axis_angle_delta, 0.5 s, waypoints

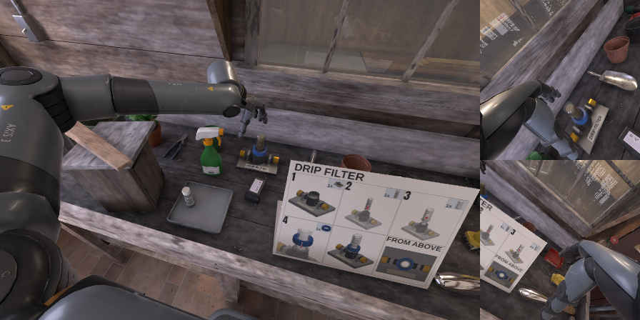R 360 -487 362, 0 0 -100, 100 0 0, 96, tips 17 -13 122, 29 106 123, 6 107 125, -18 107 121. L 656 130 220, 0 -1 -100, -89 45 0, 96, tips 17 12 122, 29 -106 124, 6 -107 125, -18 -106 121. Base. Head 16 47. Camera 125 22 630, 66 19 -73, 28 -96 0

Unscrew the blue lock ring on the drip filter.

right position: 0.1 0.0 0.0
left position: 4.9 -2.4 -7.3; rotation: -0.01 -0.02 -1.00 20.1; gripper: 8.5; thumb: 0.0 -0.9 0.2; index: -0.1 0.8 0.1; middle: 0.0 0.6 0.0; ring: 0.0 0.9 0.0
base: 0.0 0.0 0.0
